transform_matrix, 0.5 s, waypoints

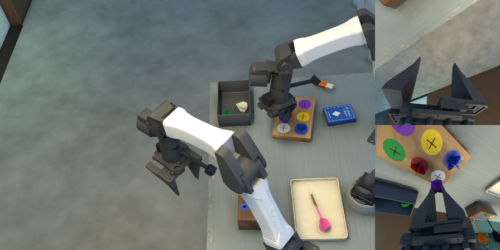R 329 -101 81, 6 16 -99, -95 31 0, 18. L 399 299 128, -1 6 -100, 10 99 6, 75. Camera -246 841 1323, 49 -45 -75, -77 -62 -13
right matrix: -0.302 -0.952 0.055 0.329 -0.938 0.307 0.159 -0.101 -0.168 -0.004 -0.986 0.081; gripper: 0.018
left matrix: -0.995 0.097 -0.006 0.399 0.097 0.993 0.060 0.299 0.012 0.059 -0.998 0.128; gripper: 0.075

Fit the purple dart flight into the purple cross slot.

right matrix: -0.333 -0.941 0.064 0.327 -0.927 0.339 0.159 -0.190 -0.171 -0.006 -0.985 0.100; gripper: 0.017
left matrix: -0.995 0.097 -0.005 0.399 0.097 0.993 0.060 0.299 0.011 0.059 -0.998 0.128
